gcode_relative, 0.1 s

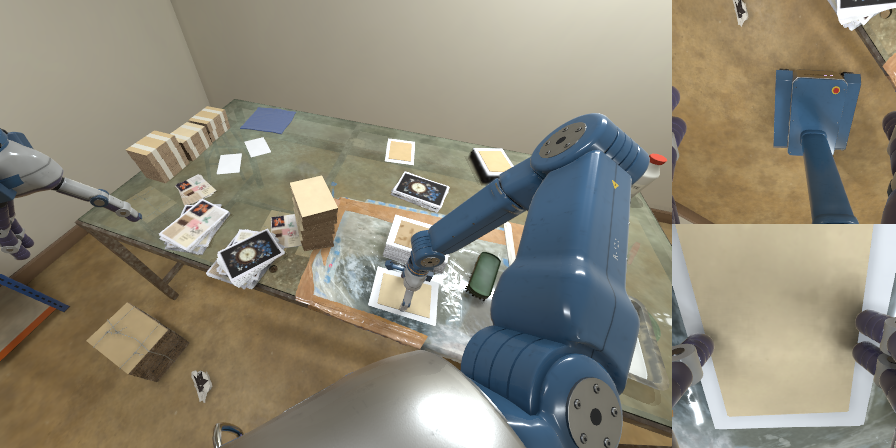R 356 -380 24, 0 0 -100, 74 -68 0, 92, tips 0 -56 146, 12 53 147, -12 54 147. L 547 225 447, 0 0 -100, 0 -100 0, 126, tips 0 75 145, 12 -74 147, -12 -74 147. Camera 148 -34 768, 57 -28 -78, -43 -90 1

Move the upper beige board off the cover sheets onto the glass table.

T1 G91 G1 X-1.1 Y0.3 Z-2.1
